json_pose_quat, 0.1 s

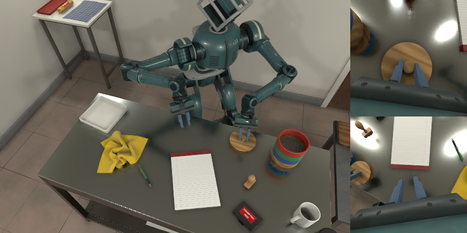R 428 -360 185, 42 0 -91, 0 -100 0, 26. L 529 -68 33, 42 -24 -87, -50 -86 0, 27. Base. Camera 1121 -625 1162, -60 19 -78, 35 94 -5
{"right": {"position": [0.428, -0.360, 0.185], "rotation": [0.001, -0.977, 0.002, -0.213], "gripper": 0.026}, "left": {"position": [0.529, -0.068, 0.033], "rotation": [0.064, 0.934, -0.253, 0.243], "gripper": 0.027}, "base": [0.000, 0.000, 0.000]}

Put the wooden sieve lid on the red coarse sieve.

{"left": {"position": [0.531, -0.067, 0.060], "rotation": [0.063, 0.935, -0.251, 0.243], "gripper": 0.001}}
